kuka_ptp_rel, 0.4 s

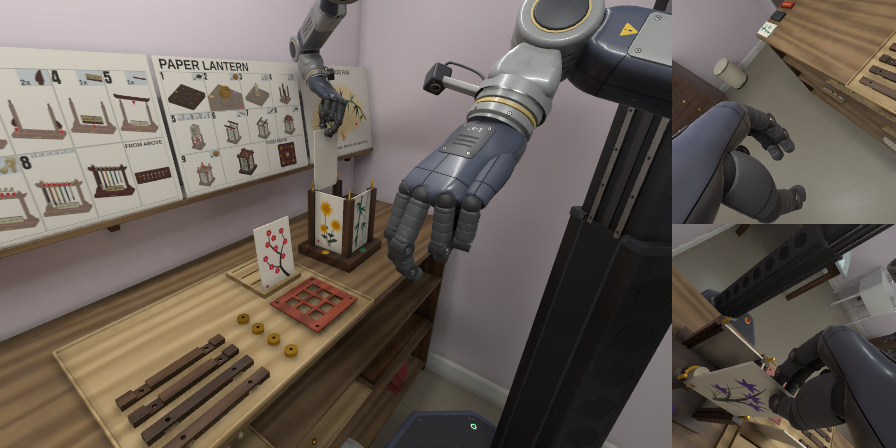R joints 16 85 116 53 -110 -104 146, 400 -438 350, 16 19 -97, -80 60 -2, 0, tips 15 39 125, 22 53 124, 5 53 124, -10 40 67, -21 39 60. L joints -46 -27 12 132 -29 -91 66, 303 199 327, 0 1 -100, -82 -57 0, 34, tips 15 -22 125, 23 -71 125, 6 -71 125, -10 -40 66, -21 -39 60. Torso joints 835. Base. Camera 410 493 498, -4 -91 -41, -100 3 3

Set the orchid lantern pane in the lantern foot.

R: PTP_REL {A1 1.26, A2 -2.90, A3 0.87, A4 -2.87, A5 1.23, A6 1.79, A7 1.14}
L: PTP_REL {A1 0.00, A2 -0.03, A3 -0.02, A4 -0.13, A5 -0.01, A6 0.12, A7 0.09}
L: GRIP(34.4)
